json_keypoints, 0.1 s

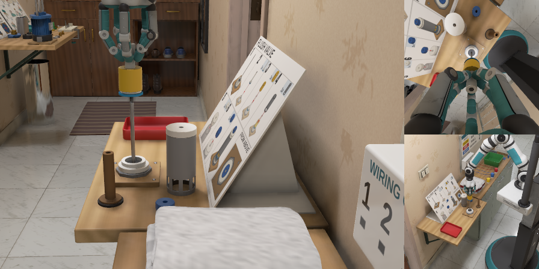R 462 193 1000, 0 0 -100, -99 17 0, 15, tips 0 -14 146, 14 -4 145, 9 12 146, -10 13 146, -14 -5 146. Camera 758 -690 1157, -16 93 -33, 98 18 2
{"arm": {"points": [462.0, 193.3, 1119.8, 478.9, 190.1, 999.8, 444.8, 196.0, 999.8], "thumb": [0.0, -14.5, 146.2], "index": [13.9, -4.2, 145.3], "middle": [9.1, 12.4, 146.1], "ring": [-9.7, 12.7, 146.2], "little": [-14.5, -4.8, 145.8]}}

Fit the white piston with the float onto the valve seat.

{"arm": {"points": [462.2, 193.7, 1115.8, 472.0, 191.7, 995.8, 452.3, 195.1, 995.8], "thumb": [0.0, -3.4, 140.1], "index": [1.7, -0.4, 138.3], "middle": [-1.6, 0.9, 137.6], "ring": [0.3, 0.7, 137.2], "little": [0.3, -1.4, 136.9]}}
